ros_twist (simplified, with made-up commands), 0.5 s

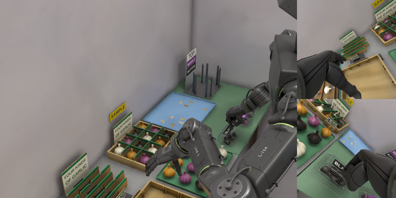R 227 -294 68, 0 0 -100, 94 -34 0, 0, tips 17 37 67, 14 40 105, 5 36 63, -8 34 56, -19 33 50. L 436 181 198, 0 0 -100, -100 0 0, 81, tips 13 10 103, 18 -89 104, 3 -90 105, -11 -90 102, -24 -88 86. Base. Camera 264 1099 1033, 20 -83 -52, -98 -22 -3

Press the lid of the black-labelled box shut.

right_twist: {linear: {x: -0.014, y: 0.005, z: -0.036}, angular: {x: -0.03, y: -0.11, z: 0.00}}
right_gripper: {position: 0.000}
right_thumb: {thumb_x: 0.000, thumb_y: 0.000, thumb_z: 0.000}
right_index: {index_x: 0.000, index_y: 0.000, index_z: 0.000}
right_middle: {middle_x: 0.000, middle_y: 0.000, middle_z: 0.000}
right_ring: {ring_x: 0.000, ring_y: 0.000, ring_z: 0.000}
right_little: {little_x: 0.000, little_y: 0.000, little_z: 0.000}
left_twist: {linear: {x: 0.000, y: 0.001, z: 0.000}, angular: {x: 0.00, y: 0.00, z: 0.00}}
left_gripper: {position: 0.081}
left_thumb: {thumb_x: 0.000, thumb_y: 0.000, thumb_z: 0.000}
left_index: {index_x: 0.000, index_y: 0.000, index_z: 0.000}
left_middle: {middle_x: 0.000, middle_y: 0.000, middle_z: 0.000}
left_ring: {ring_x: 0.000, ring_y: 0.000, ring_z: 0.000}
left_little: {little_x: 0.000, little_y: 0.000, little_z: 0.000}
cmd_vel: {linear: {x: 0.000, y: 0.000}, angular: {z: 0.000}}
